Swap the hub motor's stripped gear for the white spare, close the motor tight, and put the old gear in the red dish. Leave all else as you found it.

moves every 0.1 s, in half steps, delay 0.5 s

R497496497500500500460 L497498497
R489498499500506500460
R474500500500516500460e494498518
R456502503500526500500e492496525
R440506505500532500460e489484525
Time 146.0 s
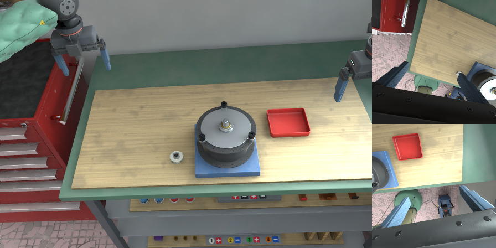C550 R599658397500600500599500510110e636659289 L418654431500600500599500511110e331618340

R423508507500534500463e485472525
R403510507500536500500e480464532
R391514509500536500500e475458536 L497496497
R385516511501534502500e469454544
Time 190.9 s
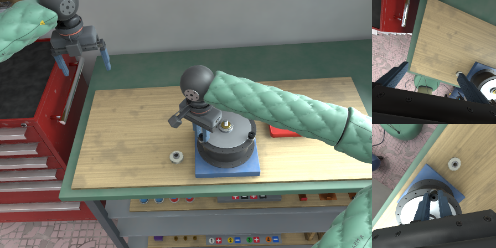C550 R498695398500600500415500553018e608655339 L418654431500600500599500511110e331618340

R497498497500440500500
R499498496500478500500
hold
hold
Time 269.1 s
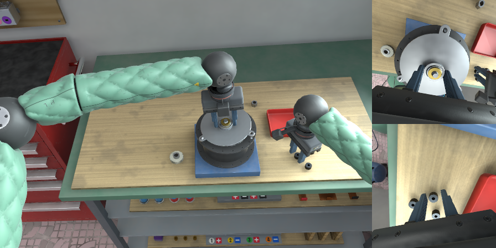C550 R572727398500600500458501591031e639690293 L515693407509600501600491500043e391631363

L493488498502500467500
L493486498501500460500
hold
L497488497499500511500
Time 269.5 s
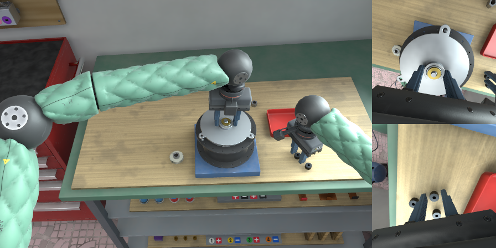C550 R573728398500600500458500591031e639690293 L516693407489599500599511500043e402628361

L500488497501500533500
L502486496500500538500
hold
L497486497501500489500
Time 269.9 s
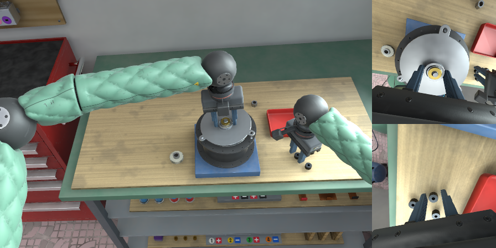C550 R572727398500600500458501591031e639690293 L515693407511599500599489500043e391631363

L493486498502500467500
L493486498501500460500
L497486497499500477500
L499488498499500511500
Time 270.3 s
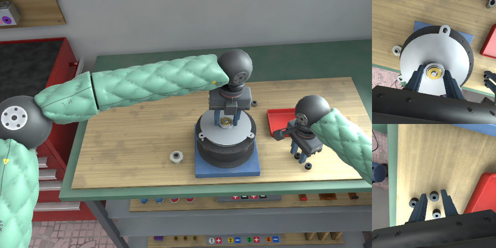C550 R573728398500600500458500591031e639690293 L516692407491600500600509500043e401629361

L500488497501500533500
L502486496500500538500
hold
L497488497501500489500
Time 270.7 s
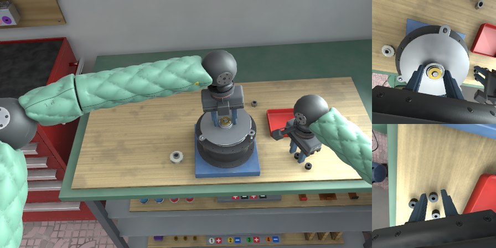C550 R572727398500600500458501591031e639690293 L515692407511599501599489500043e391632363

L494486499501500466500
L493486498500500462500
hold
L499488496500500510500
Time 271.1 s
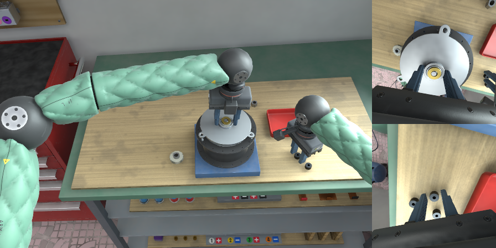C550 R572728398500600500458500591031e639690293 L516692407489599500599511500043e401629361

L500486497501500533500
L502486496500500538500
hold
L497488497501500489500
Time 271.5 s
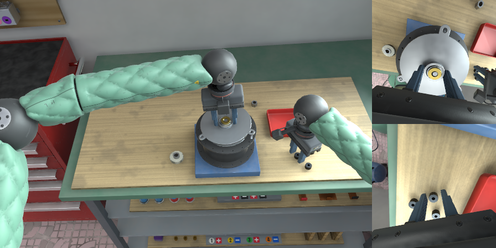C550 R572727398500600500458501591031e639690293 L515692408511599500599489500043e391633364

L494486499502500467500
L494486499500500462500
hold
L499488496500500510500
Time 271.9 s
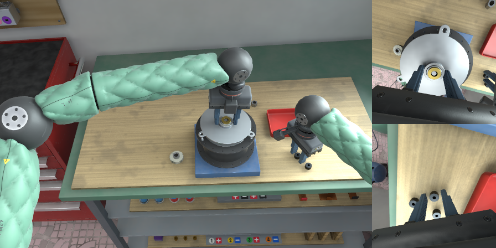C550 R573728398500600500458500591031e639690293 L516691407491600500600509500043e401630362

L500486497501500533500
L502486496502500540500
L499488496501500520500
L497488497501500489500
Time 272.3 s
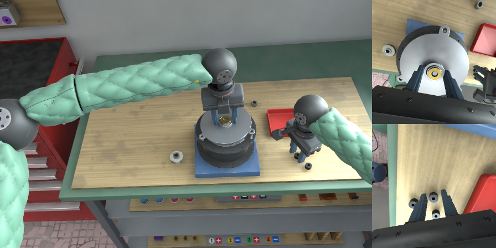C550 R572727398500600500458501591031e639690293 L515691408511599500599489500043e391633364

L494486499500500469500
L493486498500500462500
hold
L499488496500500510500
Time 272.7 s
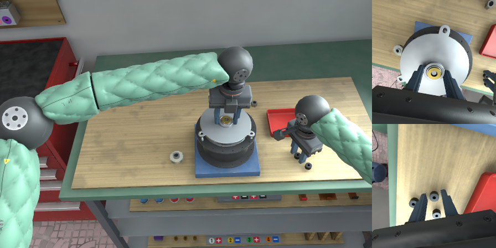C550 R573728398500600500458500591031e639690293 L516691407489599500599511500043e401630362

L502486496501500533500
L502486496500500538500
hold
L497488497501500489500
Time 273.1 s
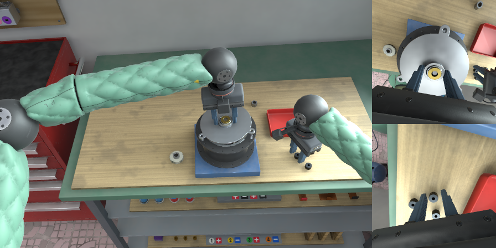C550 R572727398500600500458501591031e639690293 L515690408508600500600492500043e391634364

L494488499502500467500
L493486498500500462500
L497486497
L499486496500500510500
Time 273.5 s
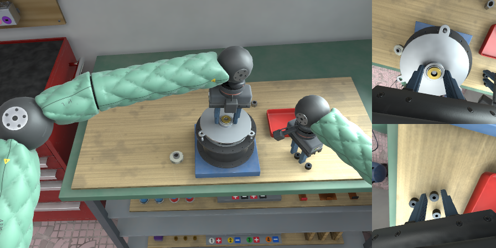C550 R573728398500600500458500591031e639690293 L516690407489599500599511500043e401631362

L502488496501500533500
L502488496500500538500
L499486496
L497486497501500489500
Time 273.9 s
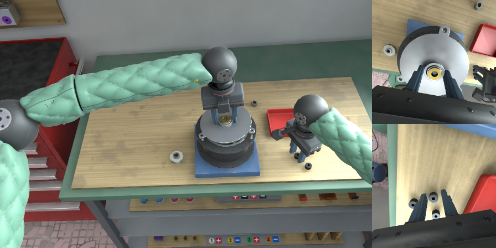C550 R572727398500600500458501591031e639690293 L515690408511599500599489500043e391634365

L494486499501500466500
L493486498500500462500
hold
L499488496500500510500
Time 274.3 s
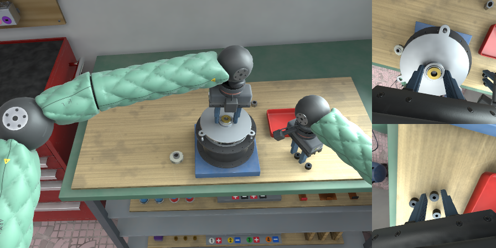C550 R573728398500600500458500591031e639690293 L516690407489599500599511500043e401631362

L502488496501500523500
L502488496500500513500
hold
L496490498500500500500
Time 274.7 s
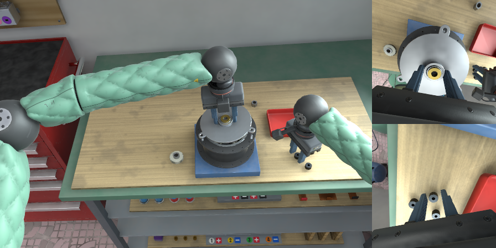C550 R572727398500600500458501591031e639690293 L515689408510599500599490500043e391635365

hold
L496488498500500510500
L496486498500500526500
L499484496
